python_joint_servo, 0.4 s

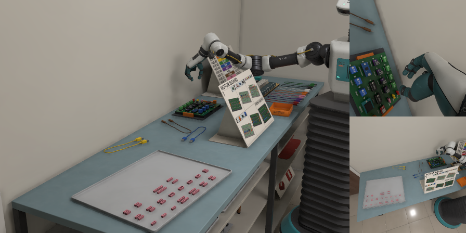R joints 33 69 86 35 -99 21, 398 -684 201, -31 -15 -94, 72 -68 -13, 24, tips 15 27 124, 23 66 126, 6 66 125, -10 40 65, -21 39 59. Torso joints 280. Base. Camera 2051 828 722, -67 -67 -31, -71 70 0
arm.servo_j([0.570, 1.196, 1.498, 0.612, -1.731, 0.375])
arm.gripper.move(0.024)
arm.move_thumb(0.015, 0.027, 0.124)
arm.move_index(0.023, 0.066, 0.126)
arm.move_middle(0.006, 0.066, 0.125)
arm.move_ring(-0.010, 0.040, 0.065)
arm.move_little(-0.021, 0.039, 0.059)
torso.move(0.280)
base.move(0.000, 0.000, 0.000)

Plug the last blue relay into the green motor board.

finish()
